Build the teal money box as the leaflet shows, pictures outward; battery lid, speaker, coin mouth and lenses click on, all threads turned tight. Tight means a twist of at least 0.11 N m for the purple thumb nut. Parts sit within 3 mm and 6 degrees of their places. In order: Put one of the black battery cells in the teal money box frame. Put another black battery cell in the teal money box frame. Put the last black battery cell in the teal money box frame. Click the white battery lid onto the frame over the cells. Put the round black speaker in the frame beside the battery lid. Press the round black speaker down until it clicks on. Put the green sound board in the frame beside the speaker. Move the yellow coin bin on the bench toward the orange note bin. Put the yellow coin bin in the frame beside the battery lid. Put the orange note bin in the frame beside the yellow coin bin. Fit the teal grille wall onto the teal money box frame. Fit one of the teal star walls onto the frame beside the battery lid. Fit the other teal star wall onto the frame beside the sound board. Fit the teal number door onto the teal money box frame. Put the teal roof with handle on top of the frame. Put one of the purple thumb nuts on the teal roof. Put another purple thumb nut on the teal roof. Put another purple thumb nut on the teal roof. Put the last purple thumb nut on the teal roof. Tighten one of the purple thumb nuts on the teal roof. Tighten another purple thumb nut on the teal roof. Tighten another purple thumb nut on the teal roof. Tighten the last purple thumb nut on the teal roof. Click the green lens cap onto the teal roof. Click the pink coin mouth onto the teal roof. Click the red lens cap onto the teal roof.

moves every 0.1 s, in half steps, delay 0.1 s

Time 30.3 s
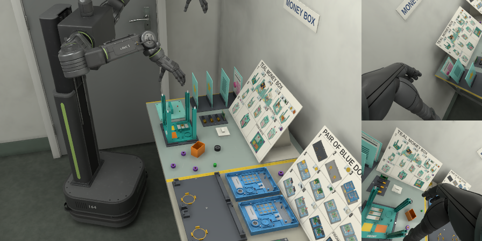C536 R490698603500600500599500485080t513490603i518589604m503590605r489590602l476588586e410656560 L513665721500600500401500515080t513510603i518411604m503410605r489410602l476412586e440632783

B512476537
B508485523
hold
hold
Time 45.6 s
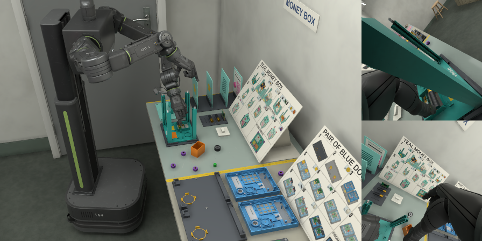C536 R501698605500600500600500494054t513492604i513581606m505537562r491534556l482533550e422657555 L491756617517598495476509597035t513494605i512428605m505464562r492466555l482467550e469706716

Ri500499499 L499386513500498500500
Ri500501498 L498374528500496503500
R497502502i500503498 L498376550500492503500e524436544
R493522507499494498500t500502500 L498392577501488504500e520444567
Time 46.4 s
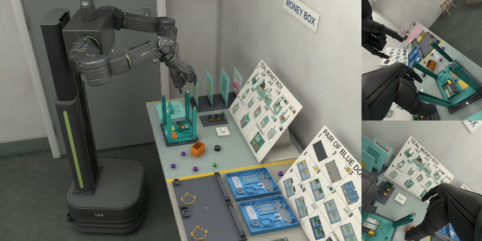C536 R499709607501600499600499505044t513499604i513575605m505537562r491534555l482533550e421661554 L492725639515599497464508593035t513494605i512428605m505464562r492466555l482467550e474691737

R477620526495464493500t500505500i500494500 L497478639502478506500e476486619
R477622526497464492500t500506500i500494500 L498480640502478506500
R478622528497464492500i500494500 L498480640502478506500
R478622528498464494500t500504500i500495500 L498480640502478506500
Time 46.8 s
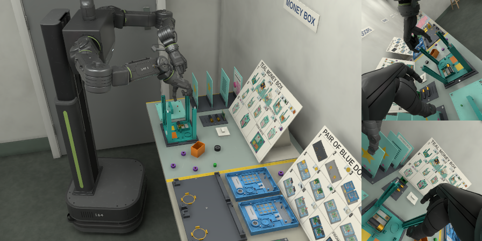C536 R496730611506600497597495525035t513505604i513568605m505537562r491534555l482533550e422668553 L492721662512599499452507588035t513494605i512428605m505464562r492466555l482467550e469689758

R478620528498464494500t500504500i500495500 L498482640502478506500
R477618526498466494500t500504500i500495500 L498482640502478506500
R479610522498468494500t500505500i500495500 L498482640502478506500
R482592520498472494500t500505500i500496500 L497482639502476506500e414474607
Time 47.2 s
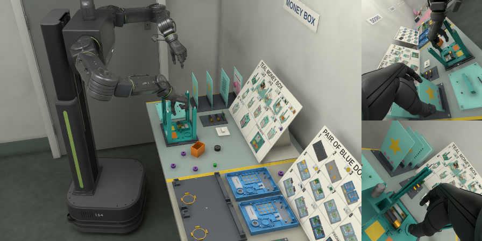C536 R493749615509600497589493544027t513509604i513562605m505537562r491534555l482533550e425676554 L492718685509600500442505581035t513494605i512428605m505464562r492466555l482467550e458686777

R486570515499478496500t500505500i500496500 L497482639500476507500
R490542510t500505500i500496500 L497480639500478507500
Rt500505500i500496500 L498480640500478507500
Rt500504500i500496500 L498480640499478506500
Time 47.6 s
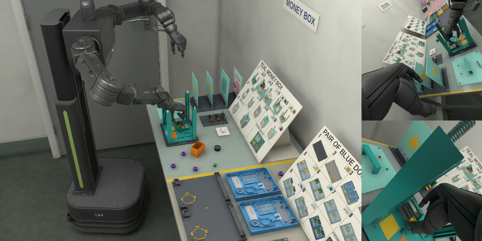C536 R492759617512599498584491553019t513515604i513558605m505537562r491534555l482533550e427680555 L491715707506600501432503573035t513494605i512428605m505464562r492466555l482467550e442682792

Rt499504500i499496500 L498480640499476506500
Rt500504500i500496500 L498480640499476506500
Rt500504500i500495500 L499480638499478506500
Rt500505500i500495500 L497482636501478504500
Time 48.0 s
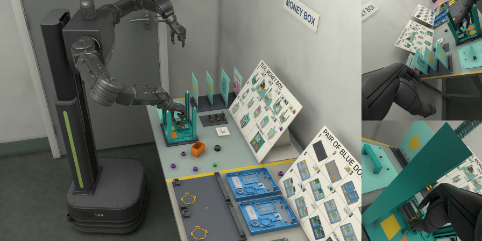C536 R492759617512599498585491553013t513520604i513553605m505537562r491534555l482533550e427680555 L491711731503600500422502563035t513494605i512428605m505464562r492466555l482467550e424678802

Rt500504500i500495500 L497482629501480504500
Rt500505500i500496500 L497484607501482504500
Rt500504500 L498486582500486503500
Rt500505500 L498490550
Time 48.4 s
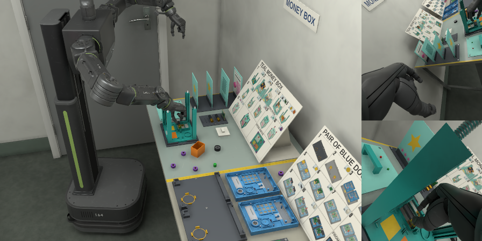C536 R492759617512599498585491553005t513525604i513548606m505537562r491534555l482533550e427680555 L491709750500600500416500555035t513494605i512428605m505464562r492466555l482467550e411676805

Rt500505500
Rt500505500 L497498507501498502500
Rt500503499i501496499
Rt501510497i502489496m500500498r500500498l500500498
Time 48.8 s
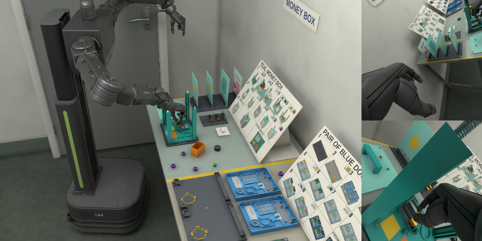C536 R492759617512599498585491553000t513530604i513547605m505537562r491534555l482533550e427680555 L491708753499600500415499553035t513494605i512428605m505464562r492466555l482467550e409675805

Rt500501500i500501500m500500501r500499500l501500500
Ri499504501m500500501
Rt499498501m500500501r500500501
R497498500 L498500497
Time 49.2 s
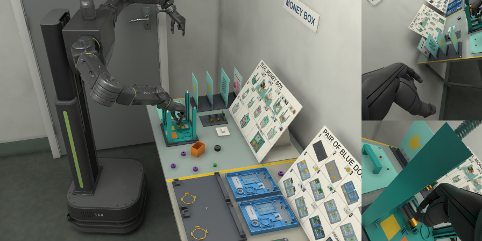C536 R492759617512599498585491553000t513531604i513547605m505537563r491533555l482533550e427680555 L491708753499600500415499553035t513494605i512428605m505464562r492466555l482467550e410675805

hold
hold
hold
Rt500503500i500497500
Rt500505500i501495500
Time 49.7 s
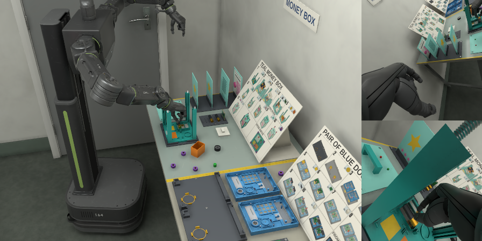C536 R492759617512599498585491553000t513531604i513547606m505537563r492534555l483533550e427680555 L491709752499600500415499553035t513494605i512428605m505464562r492466555l482467550e410675805

hold
Rt500502499i500497499
R497500500t501506498i501493498m500500499r500500499l500500499
R498512501499500498500t501511496i502488496m500500497r500500497l500500498
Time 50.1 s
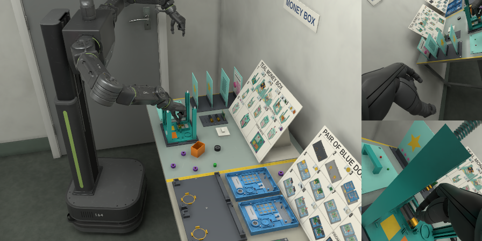C536 R492759617512599498585491553000t512534604i514544606m505537562r492534555l482533550e427680555 L491709752499600500415499553035t513494605i512428605m505464562r492466555l482467550e410675805

R498522504t501505498i501494498
R498528504t501505499m500500497l500500498
R498528501t501505499m500500497r500500498l500500498
R498526501t500505499i500499499m500500498r500501498l500501499
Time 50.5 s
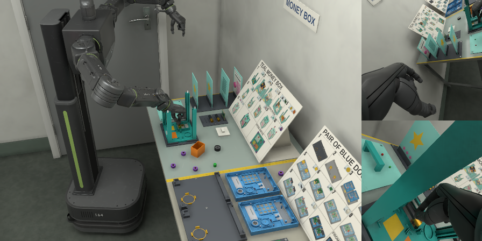C536 R492762618512599497585491553000t512533605i514541605m505537559r492534552l482533547e428683555 L491709752499600500415499553035t513494605i512428605m505464562r492466555l482467550e410675805

R497526500t501510497i501495498r500501499
R499530498t501512496i501493497l500501499
R499534498r500500499
Rm500500499
